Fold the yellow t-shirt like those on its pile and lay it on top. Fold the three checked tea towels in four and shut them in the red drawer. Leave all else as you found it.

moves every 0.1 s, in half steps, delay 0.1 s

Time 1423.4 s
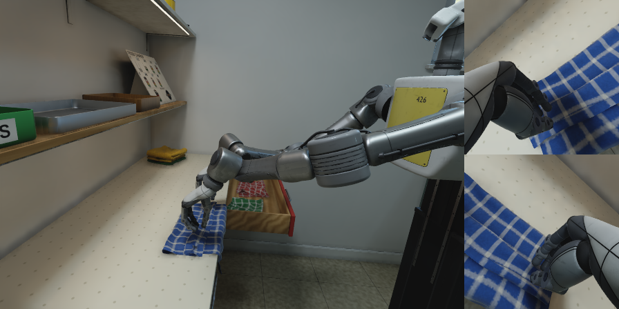C515 R482612488516599500401516501008t517539634i525563635m507563635r488564632e579573524 L479612435517598498598483495008t516462635i525437636m506438636r489437631e554532370

R522498534500502500500e512502525 L518498534500502500500 B508510505
R519498531e509500524 L515498528 B507508505
R516498526499502498500 L516498526500502500500 B506507504
R514498520 L514496520 B504506503
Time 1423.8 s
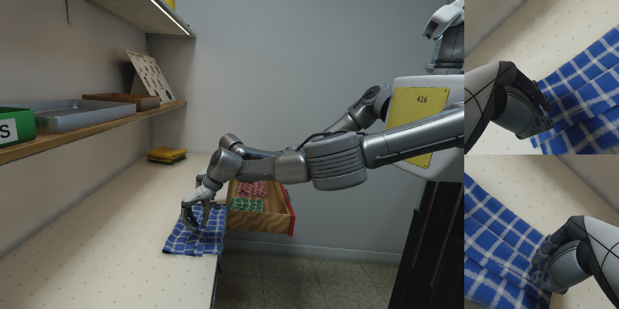C515 R481612488516599500401516500008t517539634i525563635m507563635r488564632e578574524 L478612435517598498598483495008t516462635i525437636m506438636r489437631e552533368

R512498512500502500500 L508496514501502502500 B503505502
R507496506 L505498506 B502503502
R503498503 L505498502
hold
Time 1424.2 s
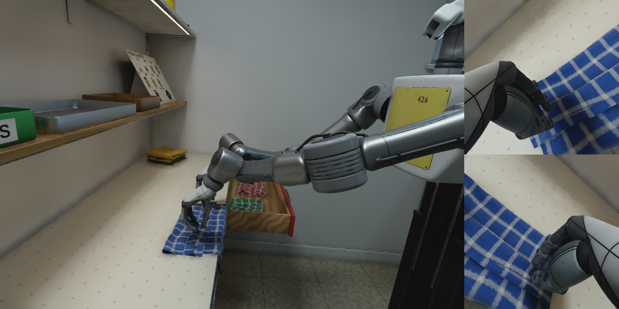C515 R482612488516599500401516501008t517539634i525563635m507563635r488564632e578575524 L479612434517599498598483495008t516462635i525437636m506438636r489437631e551533367

hold
L502498499
hold
hold
hold
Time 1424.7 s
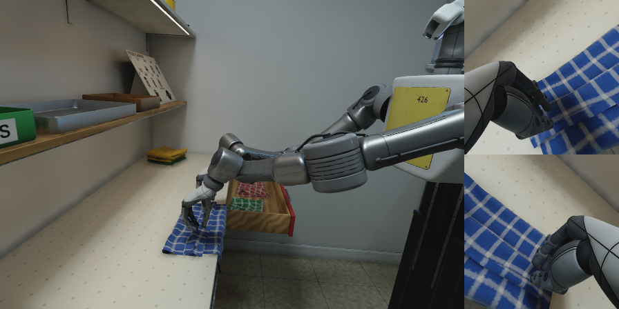C515 R482613488517599500401517501008t517539634i525563635m507563635r488564632e578575524 L479612435517599498598483495008t516462635i525437636m506438636r489437631e551534366

hold
R502496499e493504499 L504496498e499506503
Re491510500 Le496508502
Re490514498 Le496510500
Re488518499 Le496512500
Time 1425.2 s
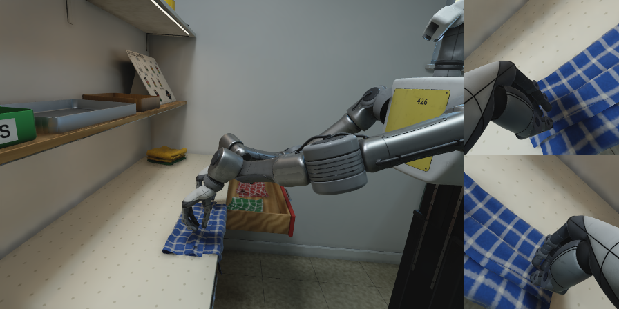C515 R482613488517599500401517501008t517539634i525563635m507563635r488564632e577577524 L479612435517599498598483495008t516462635i525437636m506438636r489437631e550534366

Re487522501 L502496499e495516498
Re485524500 Le495518498
Re485524500 Le495518498
Re484524499 Le495518498
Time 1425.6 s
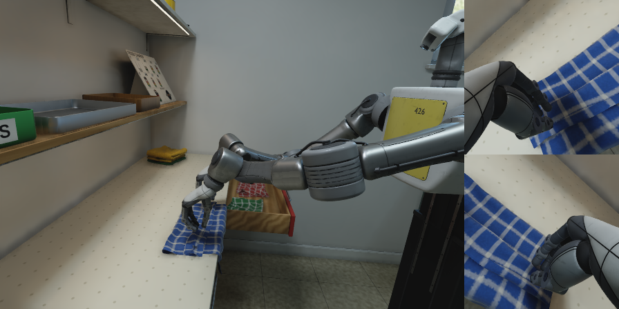C515 R482613488516599500401516501008t517539634i525563635m507563635r488564632e576582525 L479612435516599498598483495008t516462635i525437636m506438636r489437631e549537364

Re484524499 Le495518498
Re484524499 Le496518500
Re484524499 Le496520500
Re482524499 Le496520500
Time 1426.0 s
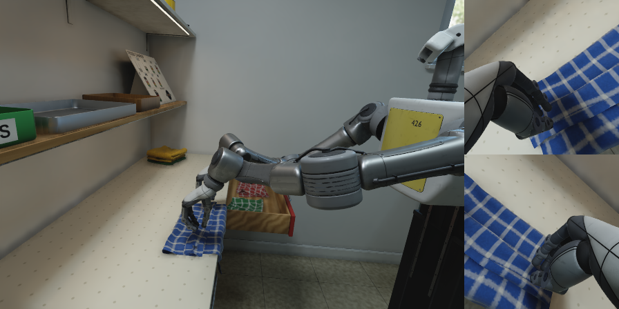C515 R482613488516599500401516501008t517539634i525563635m507563635r488564632e573588525 L479612435516599498598484495008t516462635i525437636m506438636r489437631e549541362

Re484520499 Le496518500
Re486516498 L502498499e496514502
Re488512497 Le497512503
Re490510498 L504500498e497512503
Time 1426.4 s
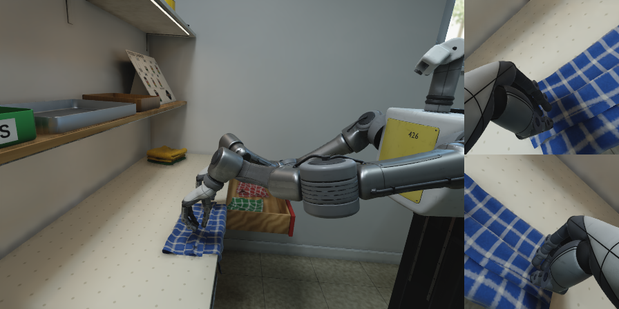C515 R482613488516599500401516501008t517539634i525563635m507563635r488564632e571593526 L479612435516599499598484495008t516462635i525437636m506438636r489437631e548544361

R502498499 Le498510505
R504500498
hold
hold
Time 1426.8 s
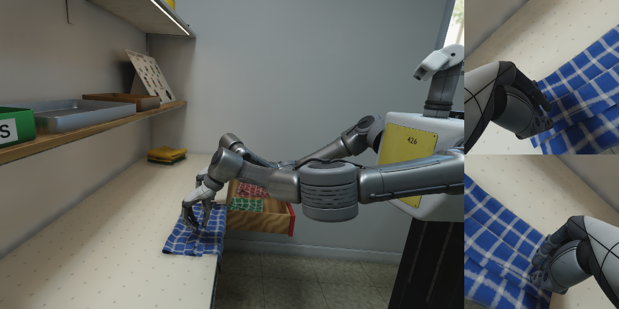C515 R482612488517599500401517501008t517539634i525563635m507563635r488564632e570595526 L479612435517599498598483495008t516462635i525437636m506438636r489437631e548545361

hold
R490500498501500502500 L489500501501500502500
R478500495501500506500 L477500502501500506500
R468502493501500511500 L465504505501500511500
R462506493500500513500 L461508507501500513500
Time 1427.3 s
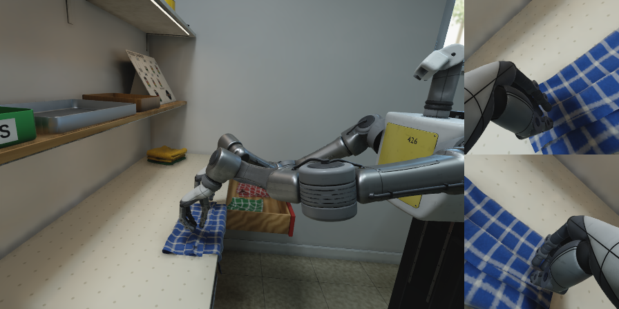C515 R479613488515599500401515501008t517539634i525563635m507563635r488564632e569594525 L476612435515599499599485495008t516462635i525437636m506438636r489437631e548546362

R462510493500500513500 L459512506502500514500
R466514493500500515500 L462516504502500514500
R473518495500498515500 L472522502502500514500
R480522496500498513500 L481526502502500514500
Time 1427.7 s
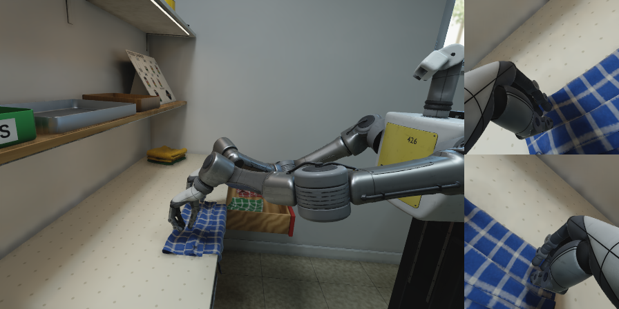C515 R470615486506600500400506501008t517539634i525563635m507563635r488564632e568594523 L466615436506600499600494494008t516462635i525437636m506438636r489437631e547549367

R488528497500500509500 L487530501501500511500
R493530499 L491530500
R497526499 L497526499e501514517
R500520500 L501520497
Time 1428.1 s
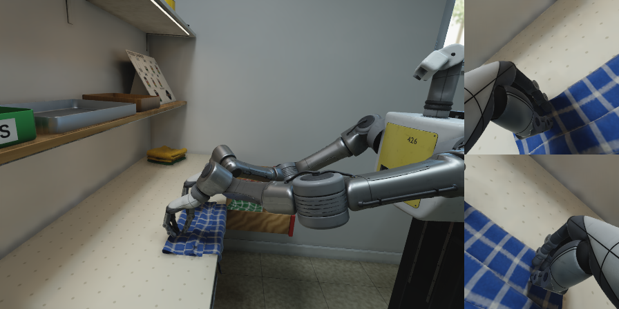C515 R466621486500600500400500500008t517539634i525563635m507563635r488564632e569596522 L462621437499600500600501494008t516462635i525437636m506438636r489437631e548555370

R502510499 L503508497
hold
R504498498
L502498499
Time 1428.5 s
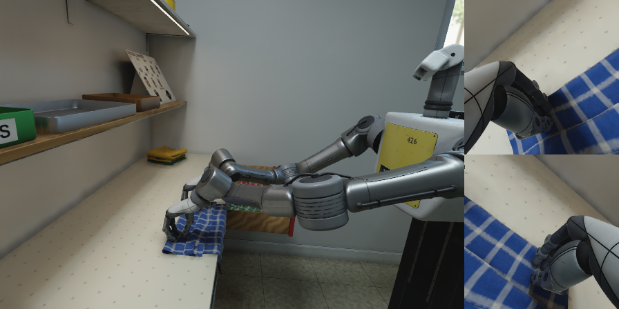C515 R466624486499600500400499500008t517539634i525563635m507563635r488564632e570597521 L462624437499600500600501494008t516462635i525437636m506438636r489437631e548556370

hold
hold
R501496497 L503498497
hold
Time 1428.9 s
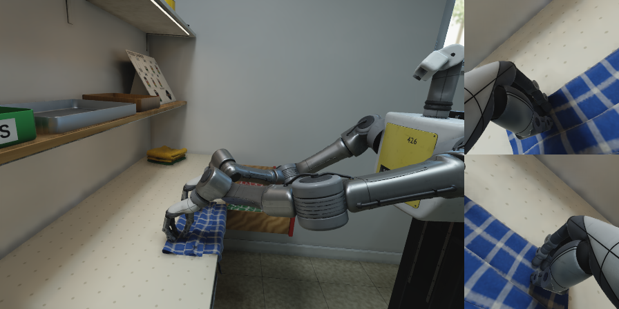C515 R466624486499600500400499500008t517539634i525563635m507563635r488564632e570597521 L462624437499600500600501494008t516462635i525437636m506438636r489437631e548556371

R501498497 L501498497
hold
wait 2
L504498498
R504500498 L504500498
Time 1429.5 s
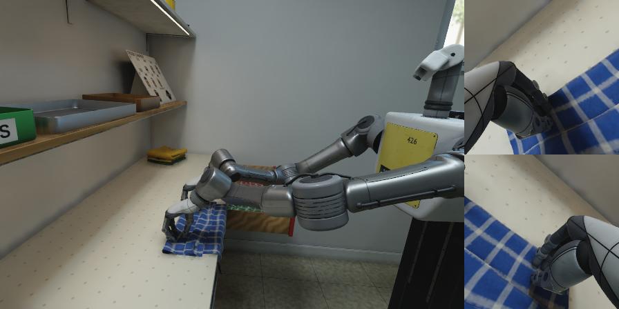C515 R466624486499600500400499500008t517539634i525563635m507563635r488564632e570597521 L462624437499600500600501494008t516462635i525437636m506438636r489437631e548556370

R504502498 L504504498
R502504499 L502504499
R502504499 L502504499
R502504499
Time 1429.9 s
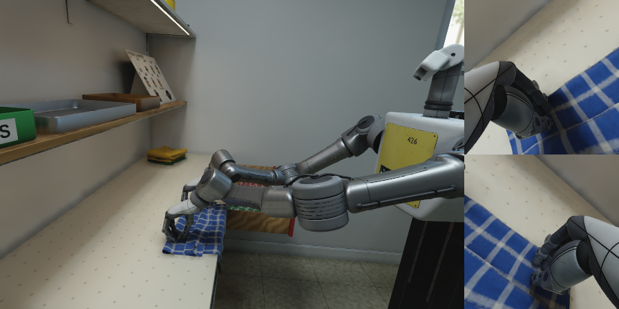C515 R466625486499600500400499500008t517539634i525563635m507563635r488564632e570597521 L462625437499600500600501495008t516462635i525438636m506438636r489437631e549556371

R499506498 L502504499t500500499m500499499
R495506498 L497504499i499500499
R491504500 L493504499
R485504500 L487504500
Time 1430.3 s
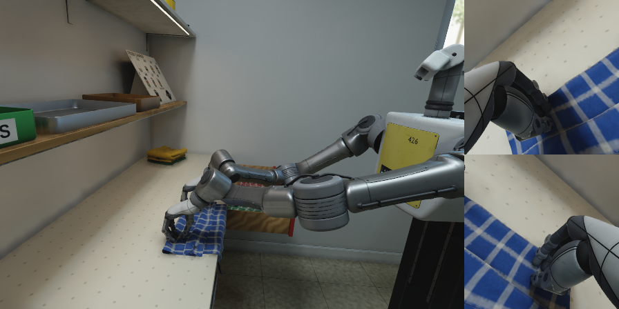C515 R465625486500600500400500500010t516537635i525562635m507563635r488564632e569597521 L461625437499600500600501494008t516463634i525439635m506437635r489437631e549557371

R478504501 L480504500r500501500
R477504502t501504499 L478504501t501493498i500502500r500505500
R477504502 L480504500t501488497i500504499m500502500
R477504502t501505498 L480504500t501487496i500505498m500502499
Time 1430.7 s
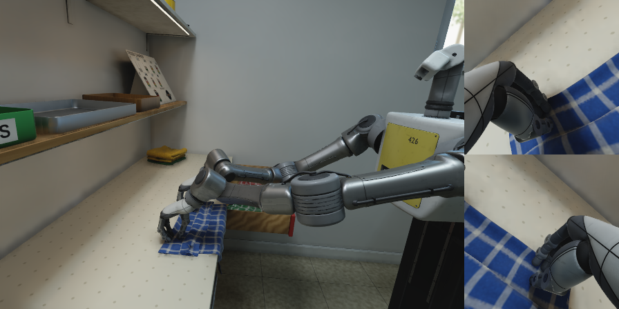C515 R461625486500600500400500500011t516535635i525562635m507563635r488564632e567594519 L457625437499600500600501494008t516462634i524440634m506437635r489440631e548557376

R478506501t501505499 L479502498t501491497i500502499
R483504501 L485500500t500495499
R487504501t501506499 L490500498t499497500m500499501
Lt499497500
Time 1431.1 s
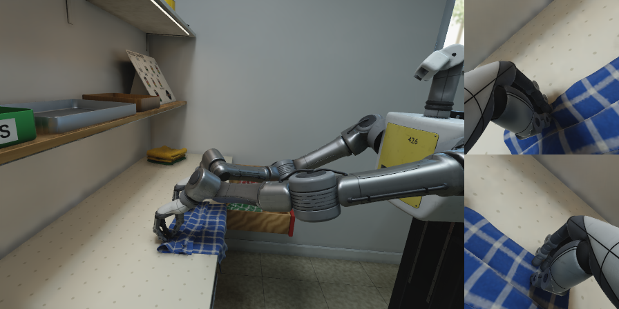C515 R457625486500600500400500500009t516537635i525562635m507563635r488563632e564591517 L453626437499600500600501494000t518455632i524443633m506440633r489442631e548557380

L500502500t500498499r500501500
L502502499t499499500i500500501
Lt499501500i500499501r500502500
Ri500501501 Lt499503501i500498501m500499501r500501500
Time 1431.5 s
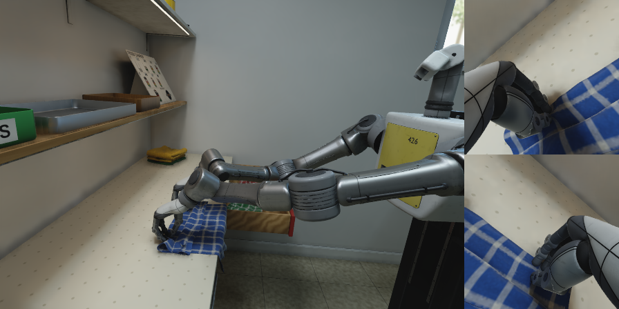C515 R456625486500600500400500500007t517539634i525562635m507563635r488563631e563591516 L453626437499600500600501494000t518455633i524442634m506440634r489443631e548557381

R501500502 L502498499
R501490502 L502488499t499503501
R500476500 L504476498
R502462499t500499500 L506462499
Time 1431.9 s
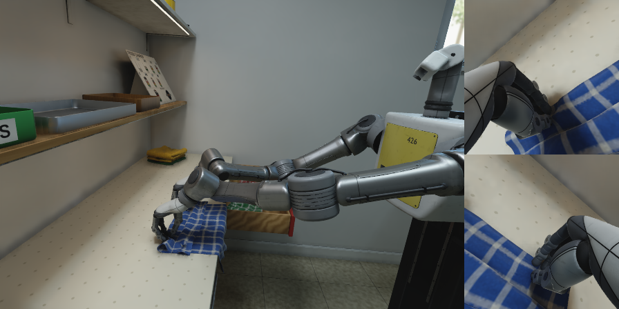C515 R456624486500600500400500500005t517542634i525563636m507563635r488563631e563591517 L452624437499600500600501494002t517458634i524441634m506439635r489443631e548557381

R506458499500500500500t499497500 L507456497501500497500
R515462500500500496500i500500499 L515460495499500494500t500502501i501497501m500499501r500498500
R524468500500500491500 L527468497500500491500t499503501r500493500
R538474500500500491500t500499501 L539474493500500491500m500499500
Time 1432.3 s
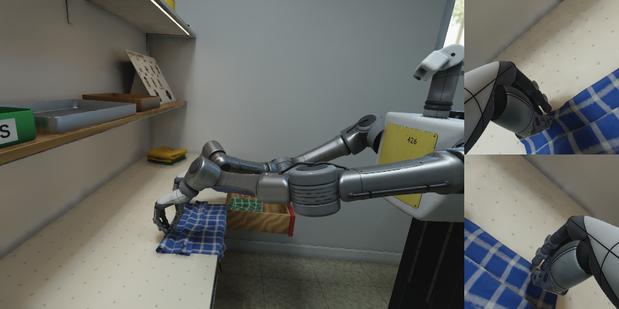C515 R458617487502600500400502501007t517539634i525563635m507563635r488563632e562589518 L455617437502600500600498495005t517460634i525439635m506438635r489442631e547552378

R547478503500500491500 L550478490499500489500t500501500i500499500e498478466
R554484504500500491500 L559482489499500489500
R552490503501500493500 L555486490499500492500
R543496502499500494500 L544494491499500494500
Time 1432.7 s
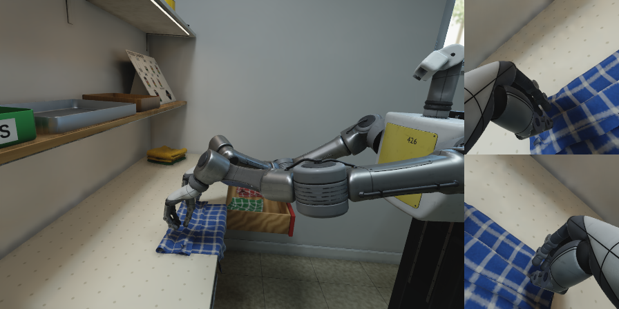C515 R468613487507600500400507501008t516538635i525563635m507563635r488563632e565591521 L465612435508600500600492495008t517461635i525437635m506438635r489436631e547548368

R531498501 L530498493
L516500497
R506500499501500497500
L504498498
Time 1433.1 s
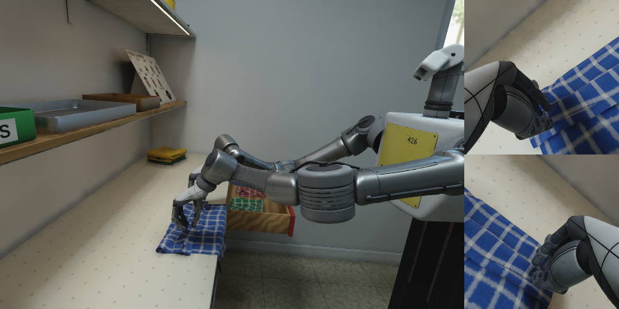C515 R473612488509600500400509501008t517538635i525563635m507563635r488563632e568593523 L471612434510600500599490495008t517461635i525437635m506438635r489436631e548547363

hold
R499498498 L500498500501500497500
R494498496499500494500 L492500501500500491500
R488502492500500487500 L484504503498500486500
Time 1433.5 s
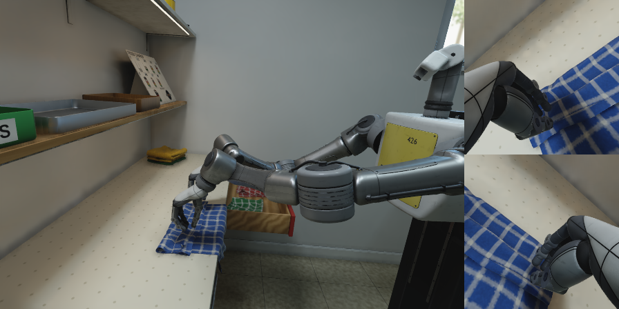C515 R473613488511599500401511501008t517538635i525563635m507563635r488563632e567593523 L470612434512599500599488495008t517461635i525437635m506438635r489436631e547547364

R481508491500500480500 L478510505498500481500
R481514491500498476500 L477516504498500477500
R486516493500498471500 L481520502498500472500
R491518495501500473500 L488520503499500474500
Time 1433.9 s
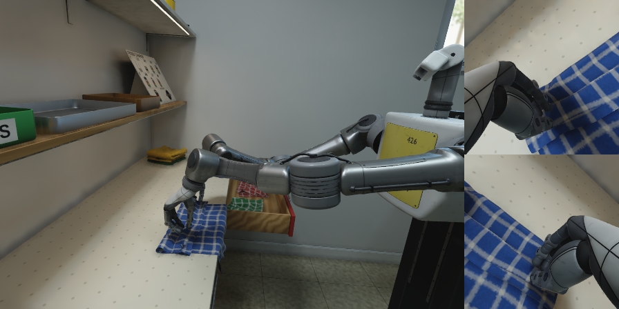C515 R469616486527596500404527500008t517538635i525563635m507563635r488563632e561586518 L466615435528596499596472495008t517461635i525437635m506438635r489436631e546547376

R498520496500500485500 L501522502500502485500
R504520498499500494500 L509520500498502495500
R510518498 L512516497
R508512499 L512512497
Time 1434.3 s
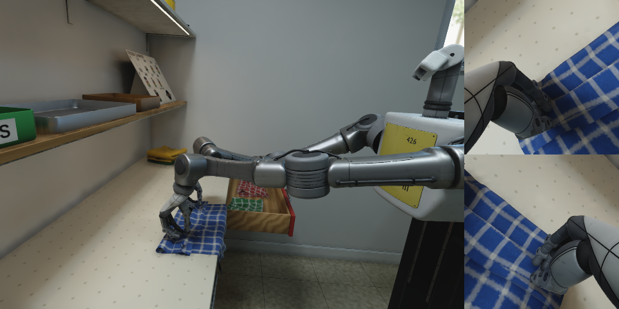C515 R469620486538592500408538500008t517538635i525563635m507563635r488563632e556581513 L465620436539592498592461494008t517461635i525437635m506438635r489436631e548549393

R505506498
hold
hold
hold
hold
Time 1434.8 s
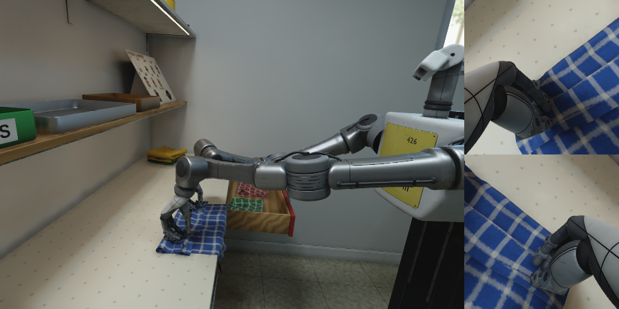C515 R470622486538593500407538500008t517538635i525563635m507563635r488563632e557582513 L466622436538592497592462494008t517461635i525437635m506438635r489436631e548550393

hold
L509496496
hold
hold
hold
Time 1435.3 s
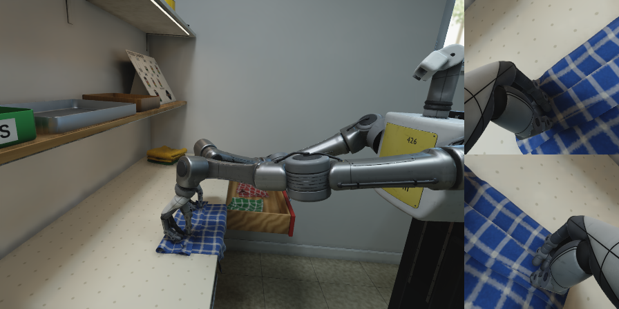C515 R470622486538593500407538500008t517538635i525563635m507563635r488563632e557583513 L466622436538592497592462494008t517461635i525437635m506438635r489436631e548550391

L507498497
R504500498
R504502498 L507500497
R505502498 L507500497
R506502499 L507500497
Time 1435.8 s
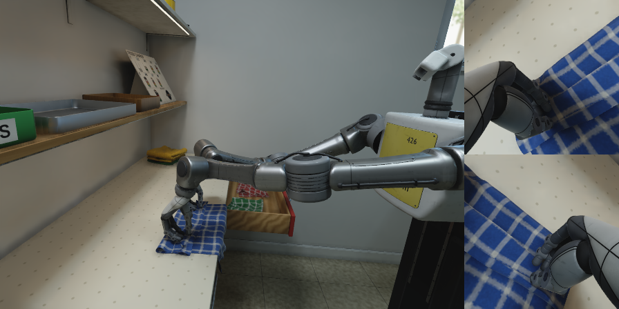C515 R470622486538593500407538500008t517538635i525563635m507563635r488563632e557583513 L466622436538592497592462494008t517461635i525437635m506438635r489436631e547550391

R504502500 L507500497
R506502499 L510502498
R513504499 L514502498
R519504498 L522500499
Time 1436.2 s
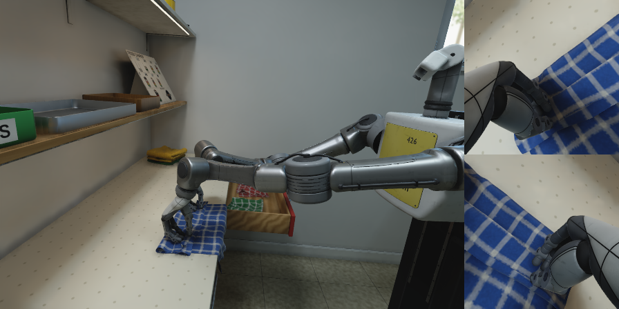C515 R470623486538593500407538500008t517538635i525563635m507563635r488563632e558584513 L467623436538592497592462494008t517461635i525437635m506438635r489436631e547551389

R523502498 L528500498
R526502499 L530500497
R529504500i500500501 L530502497
R529502500 L530502499
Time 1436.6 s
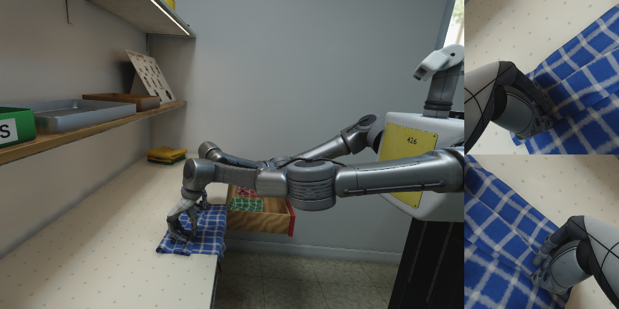C515 R475624486537593500407537500008t517538635i525562635m507563635r488563632e561587515 L471623436538593497592462494008t517461635i525437635m506438635r489436631e547551382

R526502499 L530502499
R524500500 L528500498
R525498502 L526496499
R525496502 L526496499
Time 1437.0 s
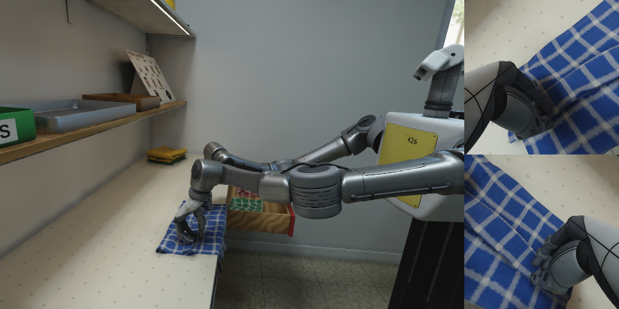C515 R480624486537593500407537500008t517538635i525562636m507563635r488563632e564591518 L477624436538593497592462494008t517461635i525438635m506438635r489436631e547552375

R524496500 L526498499
R526496499i500501500 L529500500
R526498499 L529502500
R526500499 L529502500
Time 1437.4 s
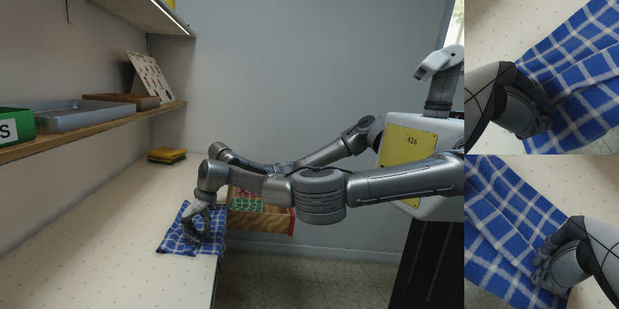C515 R485624486537593500407537500008t517538635i525563636m507563635r488563632e567594519 L482624436538593497592462494008t517461635i525437635m506438635r489436631e548552370

R526502499 L529502500
R526502499 L528504498
R527504501 L528504498
R529504500i500500499 L530504499
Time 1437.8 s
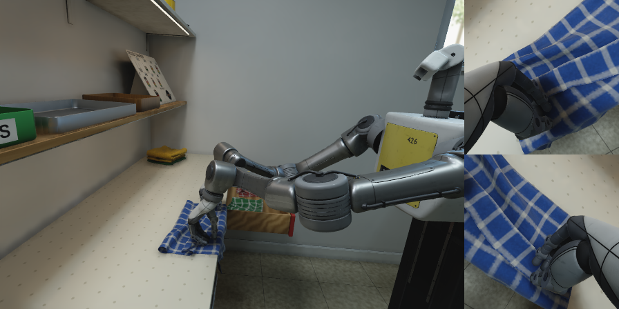C515 R489624486537593500407537500008t517538635i525563636m507563635r488563632e570597521 L487625436538593498592462494008t517461635i525437635m506438635r489436631e548554366

R526502499 L529500500
R524498500i501500500 L526498499
R524496500 L526496499
R522498499m500499500 L524496500
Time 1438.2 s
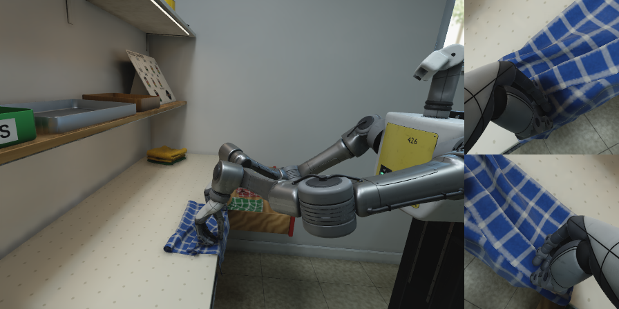C515 R495624486537593500407537500008t516538635i525563635m507563635r488563632e573600523 L493625436538593498592462494008t517461635i525438635m506438635r489436631e549554363

R520500500 L520496500
R513500500
R506500499i499499500 L506498499
hold
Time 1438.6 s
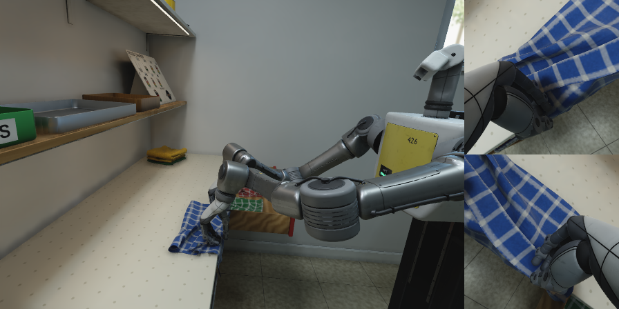C515 R498624487537593500407537500008t516538635i526563635m507562635r488563632e575602524 L497624437538592497592462494008t517461635i525437635m506438635r489436631e549554361

Rm500501500 L502498499
hold
Rm500501501
Ri500501501
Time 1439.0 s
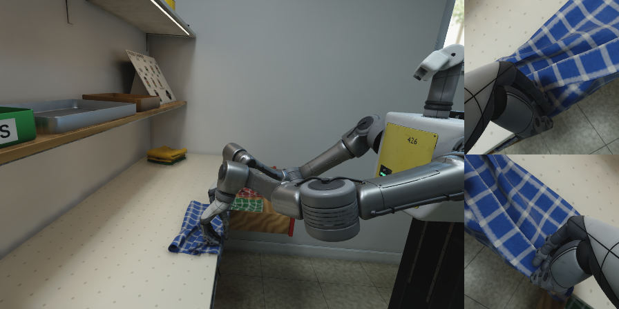C515 R498624487538593500407538500007t516538635i525562635m507562635r488563632e575602523 L497624437538592497592462494008t517461635i525437635m506438635r489436631e549554361

hold
Ri500501500
hold
hold
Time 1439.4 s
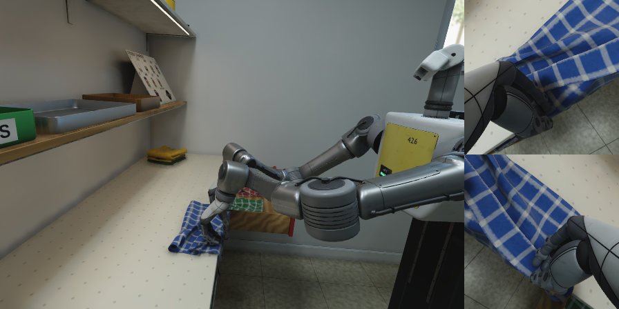C515 R498624487538593500407538500008t516538635i525562636m507563636r488563632e575602523 L497624437538592497592462494008t517461635i525437635m506438635r489436631e549554361

hold
hold
hold
Rm499501500
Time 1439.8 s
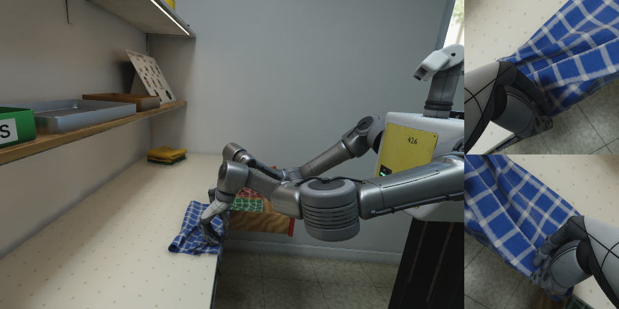C515 R498624487538593500407538500008t516538635i525562635m507563636r488563632e575602523 L497624437538592497592462494008t517461635i525437635m506438635r489436631e549554361

R502496499t500499500i500502501m499502500r500501500 L502496499t500501500i500499500m500498500r500499500
R502484499t499496499i500506500m500506499r500504500 L502484499t499505500i500495500m500495500r500496500
R502470499t499492500i500511500m500510499r500508500 L502468499t499508500i500492500m500492500r500492500
R499456498501500502500t498490500i500511500m501510500r500510500 L499456498t498510499i500490500m500490500r500490500
R497452499t498489500i500510500m500510501r500511500 L497452497501498502500t498511499i500489500m500489500r500489500
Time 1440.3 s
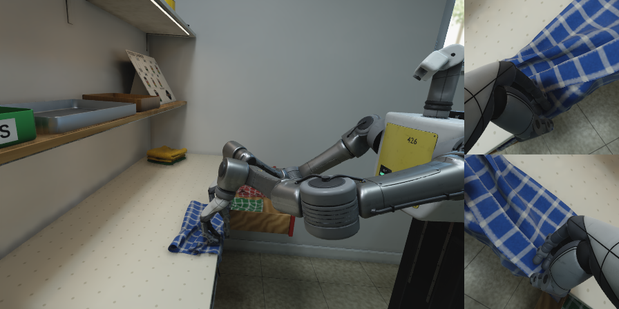C515 R498621487538593500407538500017t516535634i525568635m506568635r488567631e574601523 L497621437538592498592462494017t516466635i525433635m506433635r489432631e549553360

R492456501501500508500t499492500i500506500r500508500 L492456497501500508500i500492500m500492500r500492500
R483462506500500515500t499495500m500504500 L484464494500500515500t499505500
R469468510499500518500 L471468489501500517500
R456474514501500517500 L458472486502500519500
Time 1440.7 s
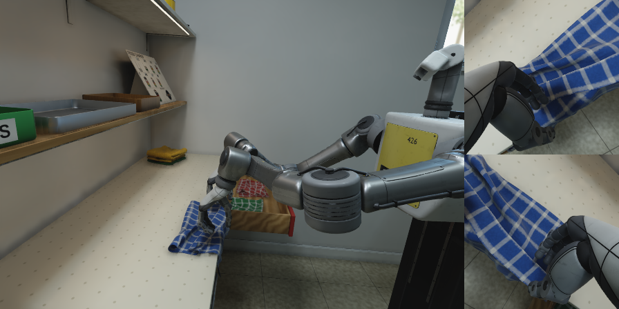C515 R495612487532595500405532500038t514524634i525578636m506578636r488579632e572598524 L494612436532595498594468494038t514476634i525422635m506422635r489421631e549549358

R444478517501500517500 L445476481502500519500e497486499
R435480521499500518500 L435480479501498517500
R434486524499502518500 L433484478501498517500
R436490523500500515500 L440490479500500515500
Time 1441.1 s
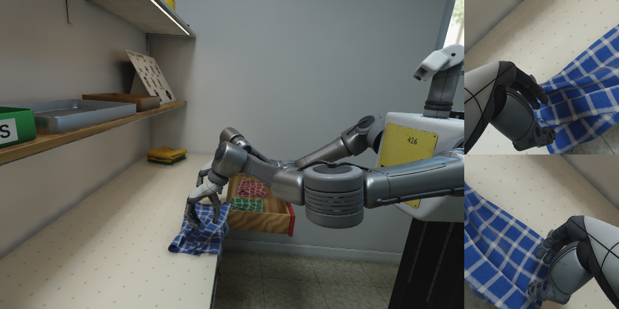C515 R483608491520598500402520500039t514523634i525578636m506579635r488579632e568593525 L482607433520598499598480495039t514477634i525422635m506422635r489421631e548546357

R448494517501500513500 L452494482501500513500
R463494510501500511500 L465498485501500508500
R482498504 L483500492501500506500
L497498497
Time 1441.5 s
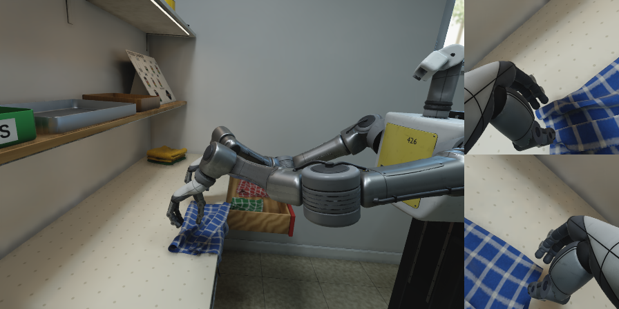C515 R471606495512599500401512500039t514523634i525578636m506579635r488579632e565589525 L470606429512599500599488495039t514477634i525422635m506422635r489421631e548546359

hold
hold
hold
R502498499
